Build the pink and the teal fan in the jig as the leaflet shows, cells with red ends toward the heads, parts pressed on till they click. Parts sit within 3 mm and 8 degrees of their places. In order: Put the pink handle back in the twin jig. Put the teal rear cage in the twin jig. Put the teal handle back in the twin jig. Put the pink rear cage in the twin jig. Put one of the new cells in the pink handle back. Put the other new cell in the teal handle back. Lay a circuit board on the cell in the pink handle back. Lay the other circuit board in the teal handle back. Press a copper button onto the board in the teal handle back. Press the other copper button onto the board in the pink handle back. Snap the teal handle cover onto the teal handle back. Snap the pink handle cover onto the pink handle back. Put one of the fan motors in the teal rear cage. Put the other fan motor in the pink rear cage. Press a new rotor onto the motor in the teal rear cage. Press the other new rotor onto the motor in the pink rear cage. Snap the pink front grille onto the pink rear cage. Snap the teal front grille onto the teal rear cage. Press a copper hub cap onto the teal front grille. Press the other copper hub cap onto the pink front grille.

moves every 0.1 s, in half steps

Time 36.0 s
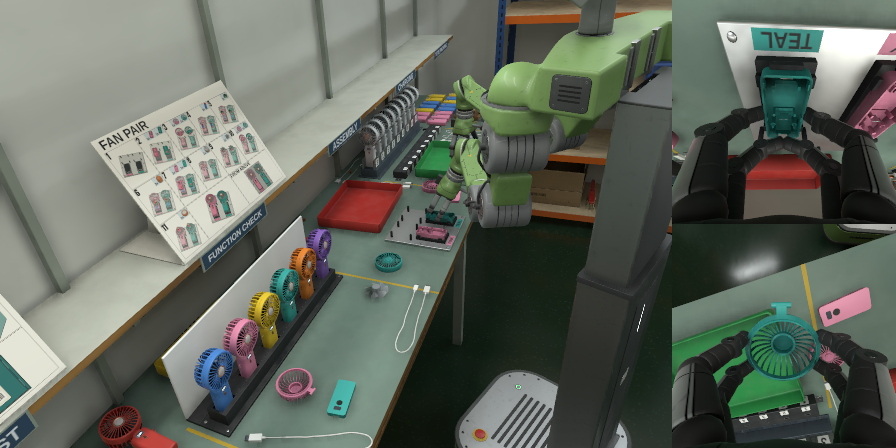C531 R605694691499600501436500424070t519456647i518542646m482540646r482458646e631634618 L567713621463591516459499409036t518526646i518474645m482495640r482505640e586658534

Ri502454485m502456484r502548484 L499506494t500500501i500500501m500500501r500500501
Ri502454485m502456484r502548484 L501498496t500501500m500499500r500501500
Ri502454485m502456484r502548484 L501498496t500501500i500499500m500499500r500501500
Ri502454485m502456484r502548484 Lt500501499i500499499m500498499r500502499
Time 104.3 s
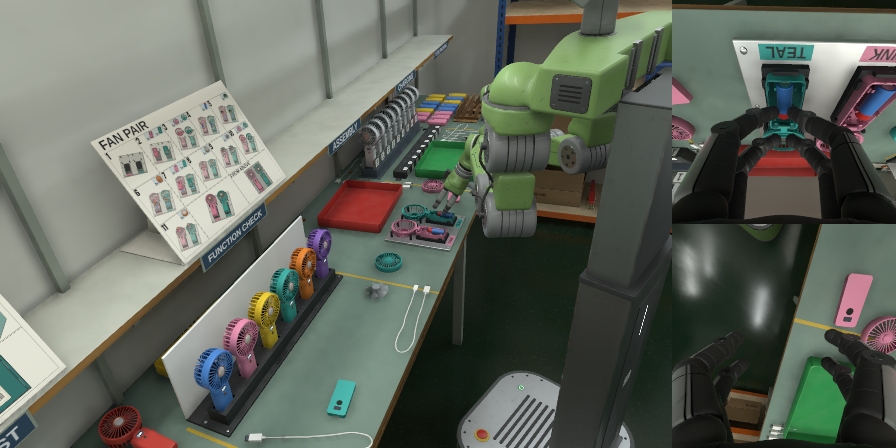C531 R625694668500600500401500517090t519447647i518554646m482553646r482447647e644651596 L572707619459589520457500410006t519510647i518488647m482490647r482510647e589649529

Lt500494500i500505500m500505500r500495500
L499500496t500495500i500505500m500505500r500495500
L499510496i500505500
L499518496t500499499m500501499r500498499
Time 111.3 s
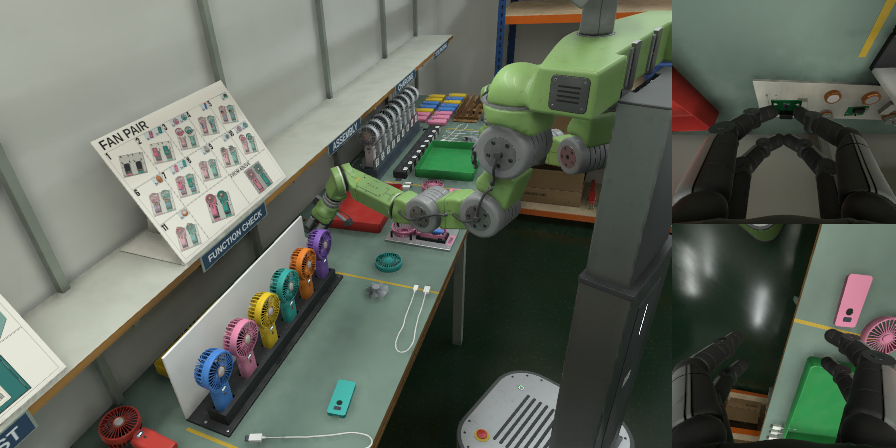C531 R625694668500600500401500517090t519447647i518554646m482553646r482447647e644651596 L468705594454585526451501413017t518517647i518484647m482494646r482506646e548652522

L632486506500496500500t500491497i500513495m500509495r500491496
L634488507t500490496i500514494m500511494r500489495
L634490507t500489496i500515494m500512495r500488495
L634490507500496500500
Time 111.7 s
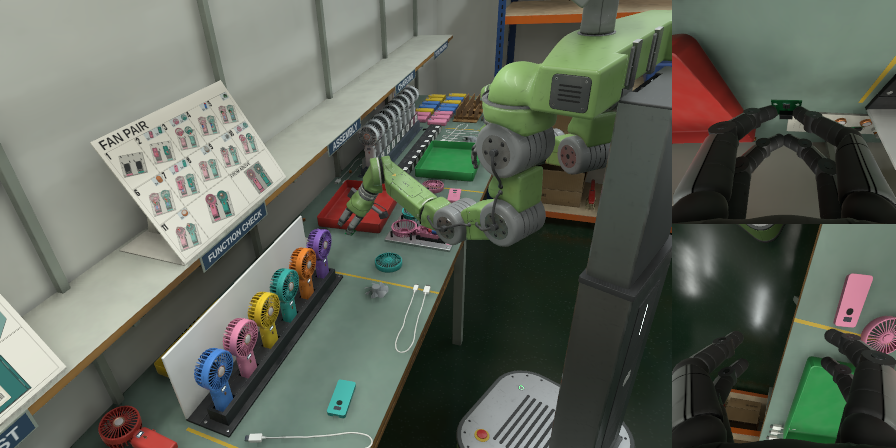C531 R625694668500600500401500517090t519447647i518554646m482553646r482447647e644651596 L495703595453585526453500412017t518517647i518484647m482495646r482506646e564659515

L632490506
L634492505499496498500m500512494
L634492505499496498500
L636490507
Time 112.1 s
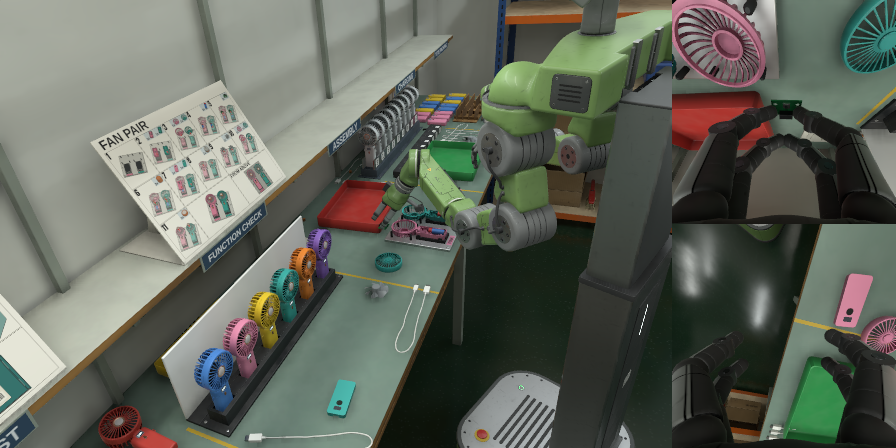C531 R625694668500600500401500517090t519447647i518554646m482553646r482447647e644651596 L523701597452585524455500411017t518517647i518484647m482495646r482506646e575660510

L634492507500498500500
L626498505500496500500
L614506504
L587514504
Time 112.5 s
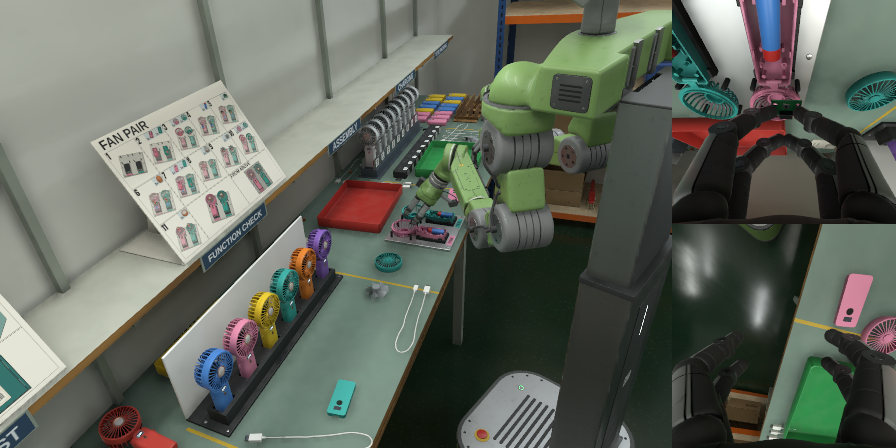C531 R625694668500600500401500517090t519447647i518554646m482553646r482447647e644651596 L545700598451584523457500410017t518517647i518484647m482495646r482506646e582660507

L553522502
L525522500
Lt500492497i500511496m500507496r500492496
L501502496500500498500t500495498i500508497m500504498r500496498
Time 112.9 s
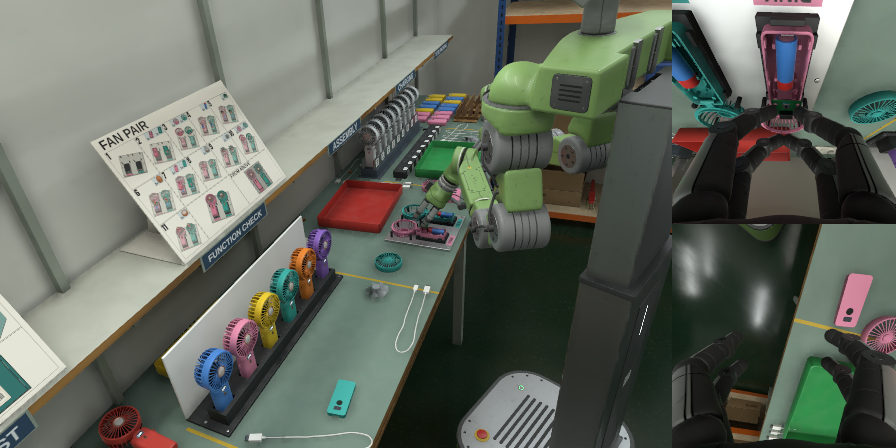C531 R625694668500600500401500517090t519447647i518554646m482553646r482447647e644651596 L552704598452585523457500410017t518517647i518484647m482494646r482506646e584660507

hold
L500500498
L502506499
L502516499500500498500
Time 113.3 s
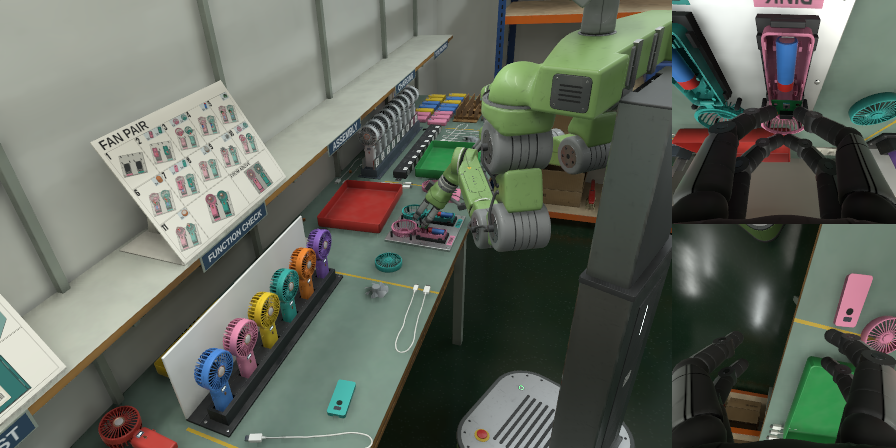C531 R625694668500600500401500517090t519447647i518554646m482553646r482447647e644651596 L552705598452585523457500410017t518517647i518484647m482494646r482506646e584660507

L502522499501500496500
L500520500
L500514498
L500506498
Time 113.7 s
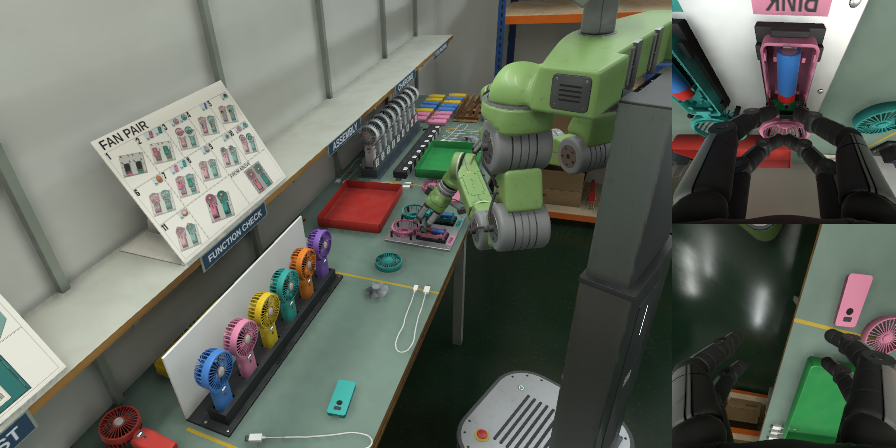C531 R625694668500600500401500517090t519447647i518554646m482553646r482447647e644651596 L552709599454586523457501410017t518517647i518484647m482494646r482506646e584661507

hold
hold
Li500506497m500503498r500497498
Lt501498499i500502499m500496500r500504500
Lt501501500i500497500m500489501r500511501
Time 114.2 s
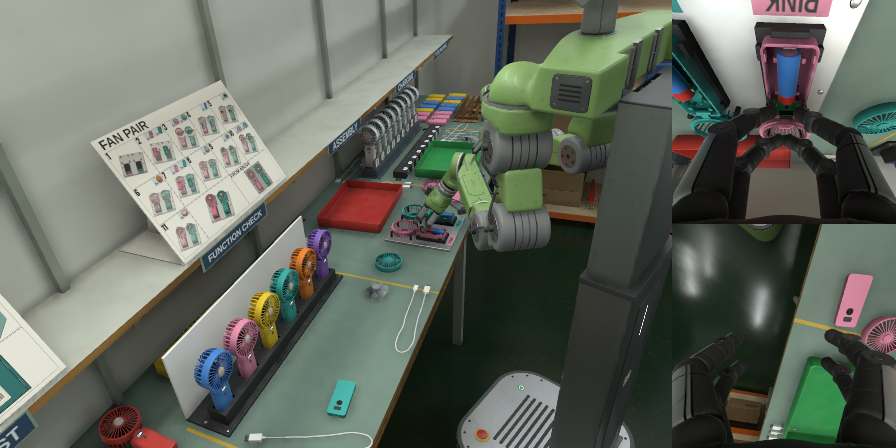C531 R625694668500600500401500517090t519447647i518554646m482553646r482447647e644651596 L552709599454586523457501410017t518517647i518484647m482493646r482507646e584661507

Lt500503500i500496500m500487501r500513501
Lt500503500i500496500
hold
Lt500502500
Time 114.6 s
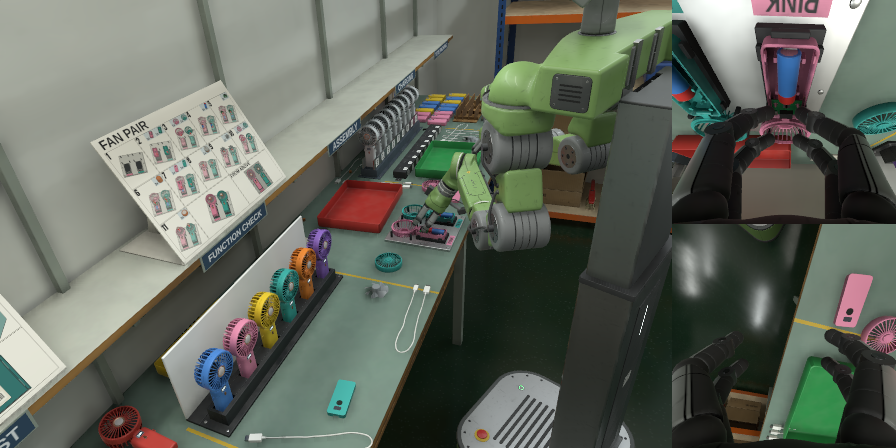C531 R625694668500600500401500517090t519447647i518554646m482553646r482447647e644651596 L552709599454586523457501410022t518520647i518481646m482481647r482519647e584661507

Li500498500
Li500498500
Li500498500
L499492496
L497476495
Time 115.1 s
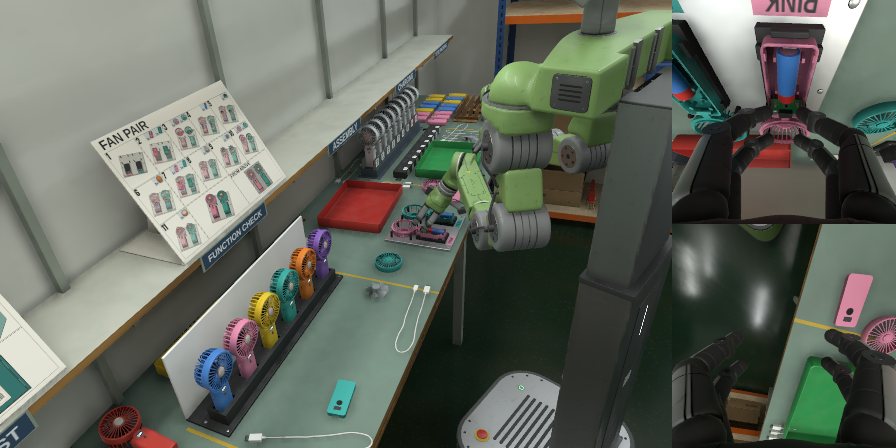C531 R625694668500600500401500517090t519447647i518554646m482553646r482447647e644651596 L552708598454586523457501410025t518521647i518479646m482480647r482520647e584661507

L488468483494496488500i500501500
L473472459488490473500t500499500i500501500
L452484431480482454500
L439492412477476439500
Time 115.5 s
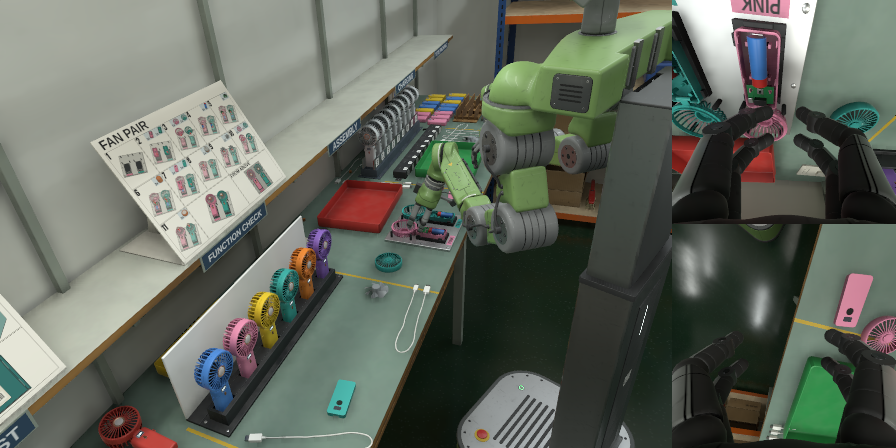C531 R625694668500600500401500517090t519447647i518554646m482553646r482447647e644651596 L546704589473596511465501406024t518520647i518480646m482480647r482520647e581657507

L440496414477478441500
L454498434484484455500
L474498461490490473500
L490498481
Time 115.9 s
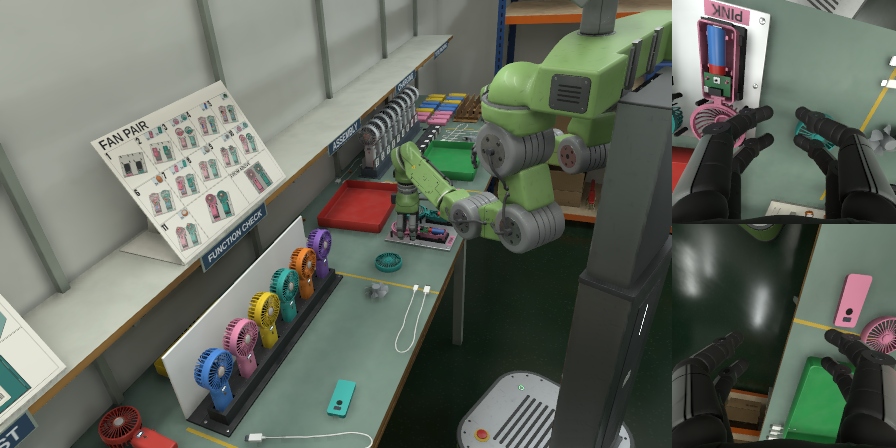C531 R625694668500600500401500517090t519447647i518554646m482553646r482447647e644651596 L539704577500600500475500403024t518520647i518480646m482480647r482520647e573651508

hold
L500500498500500500500
hold
hold
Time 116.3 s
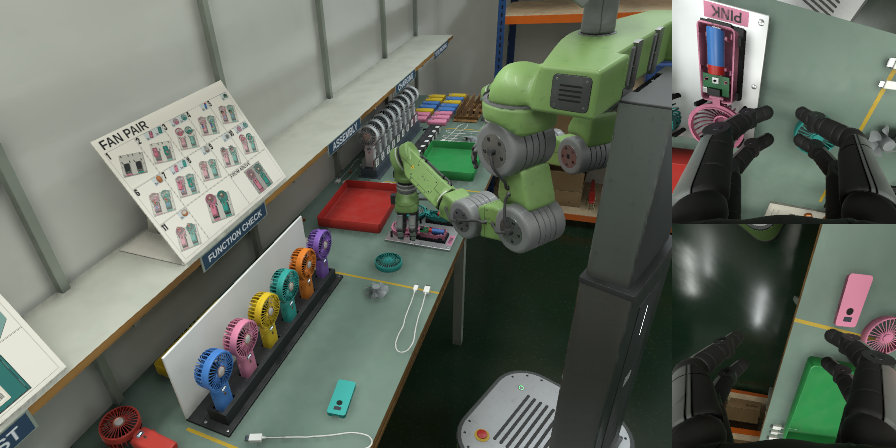C531 R625694668500600500401500517090t519447647i518554646m482553646r482447647e644651596 L539704577500600500475500403024t518520647i518480646m482480647r482520647e573651508

hold
hold
L499500496
hold
hold
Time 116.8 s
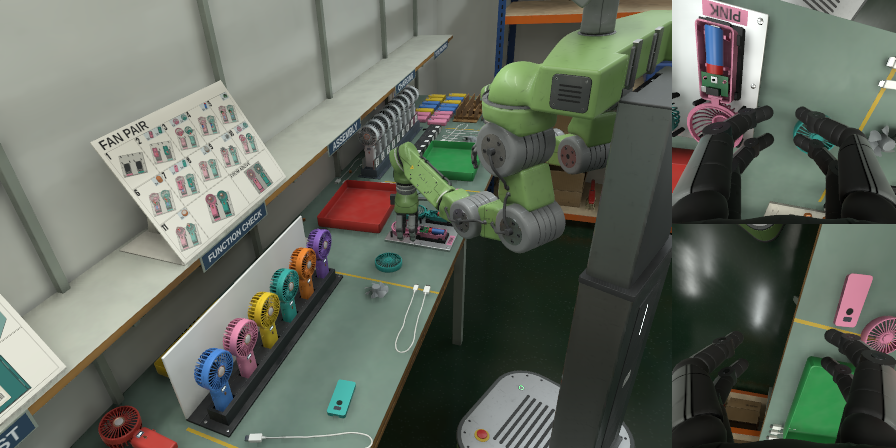C531 R625694668500600500401500517090t519447647i518554646m482553646r482447647e644651596 L539704577500600500475500403024t518520647i518480646m482480647r482520647e573651508

L500498498
hold
Lm500499500
Lt500508502i500492502m500492502r500508502
Lt500525505i500475505m500475505r500525505
Lt500539503i500457502m500457502r500543502
Lt500543498i500455498m500455498r500545498
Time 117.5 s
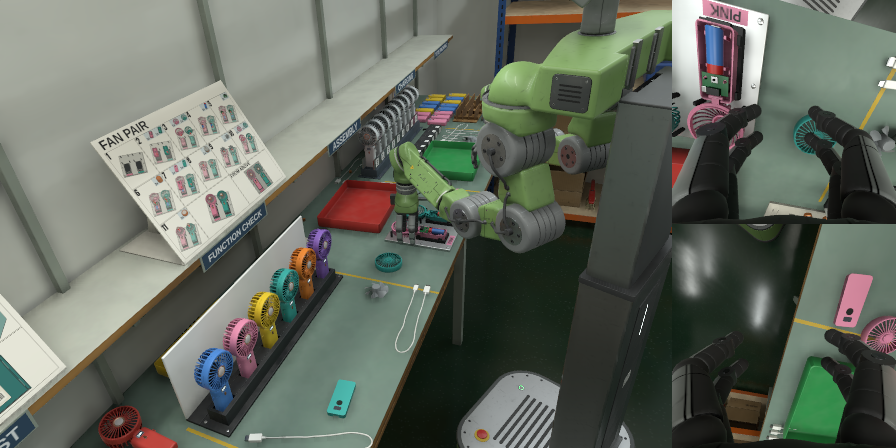C531 R625694668500600500401500517090t519447647i518554646m482553646r482447647e644651596 L539704577500600500475500403068t518543651i518458651m482458652r482542652e573651508

Lt500531495i500468495m500468495r500532495
Li500483496
Lm500494498
hold
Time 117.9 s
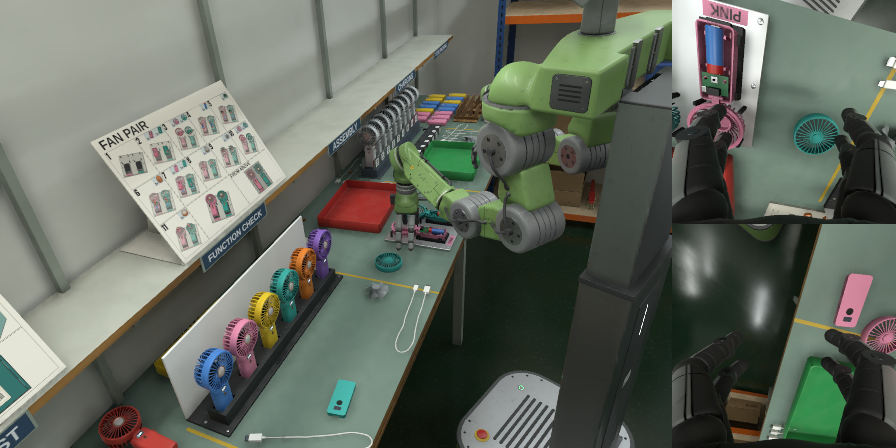C531 R625694668500600500401500517090t519447647i518554646m482553646r482447647e644651596 L539704577500600500475500403126t518573647i518427647m482428647r482572647e573651508

hold
B504499500
B513498500
B525495500
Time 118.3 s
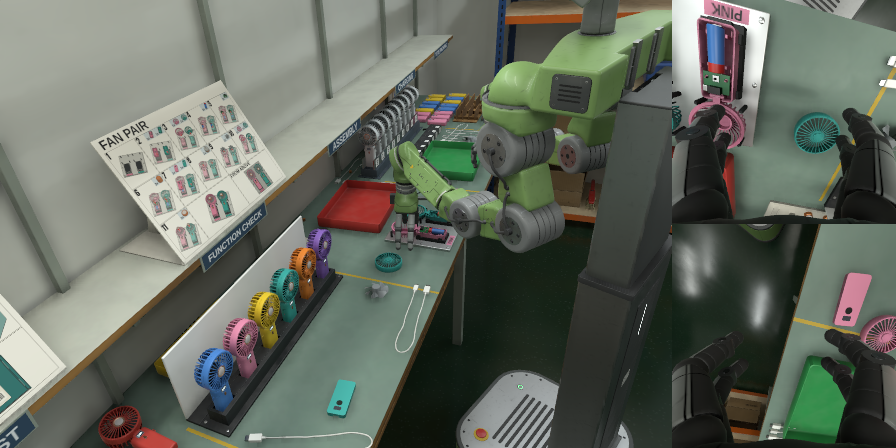C531 R625693669500600500401500517090t519447647i518554646m482553646r482447647e643651598 L538703578500600500475500403126t518574646i518426646m482426647r482573647e572651510

B536493500
B545491501
B551490501
B553489501
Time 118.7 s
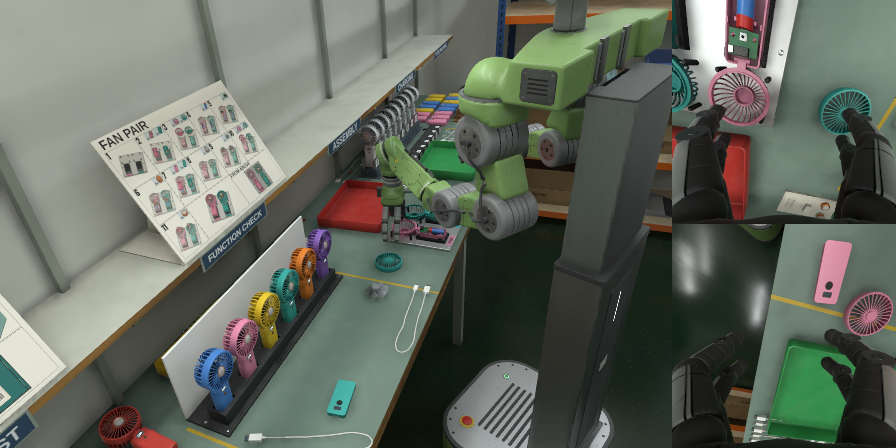C531 R614694684500600500401500517090t519447647i518554646m482553646r482447647e633651612 L528704593500600500475500403126t518574646i518426646m482426647r482573647e562651524

B553489500
B549490500
B542492500
B533494500
